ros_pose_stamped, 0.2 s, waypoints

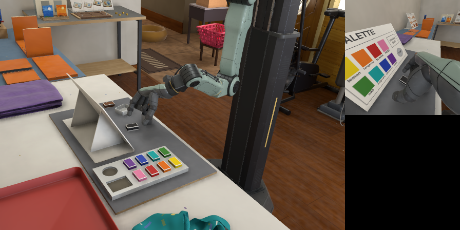R 558 53 83, 56 15 -81, 25 -97 -1, 48, tips 20 10 149, 20 102 150, 8 53 89, -14 48 79. Base. Camera 1016 1057 689, -46 -75 -47, -87 49 6
pose: {position: {x: 0.5579, y: 0.0532, z: 0.0830}, orientation: {x: -0.945, y: -0.119, z: -0.302, w: 0.042}}
gripper: {position: 0.0480}
thumb: {thumb_x: 0.0197, thumb_y: 0.0103, thumb_z: 0.1485}
index: {index_x: 0.0196, index_y: 0.1022, index_z: 0.1500}
middle: {middle_x: 0.0075, middle_y: 0.0526, middle_z: 0.0894}
ring: {ring_x: -0.0135, ring_y: 0.0482, ring_z: 0.0794}
base: {forward: 0.0000, left: 0.0000, turn_left: 0.000}

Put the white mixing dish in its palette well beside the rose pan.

pose: {position: {x: 0.5483, y: -0.0448, z: 0.0830}, orientation: {x: -0.944, y: -0.120, z: -0.304, w: 0.038}}
gripper: {position: 0.0482}
thumb: {thumb_x: 0.0196, thumb_y: 0.0101, thumb_z: 0.1485}
index: {index_x: 0.0196, index_y: 0.1024, index_z: 0.1500}
middle: {middle_x: 0.0074, middle_y: 0.0529, middle_z: 0.0890}
ring: {ring_x: -0.0135, ring_y: 0.0481, ring_z: 0.0795}
base: {forward: -0.0008, left: 0.0000, turn_left: 0.000}
